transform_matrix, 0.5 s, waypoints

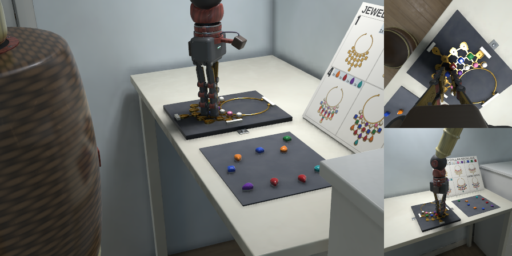R 578 326 819, 0 0 -100, 81 58 0, 14. Camera 57 -674 1246, 39 83 -39, 89 -44 -6
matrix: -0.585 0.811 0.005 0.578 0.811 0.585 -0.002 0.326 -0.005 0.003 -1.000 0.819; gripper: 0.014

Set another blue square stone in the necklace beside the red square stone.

matrix: -0.575 0.818 0.007 0.578 0.818 0.575 -0.003 0.327 -0.006 0.004 -1.000 0.811; gripper: 0.000
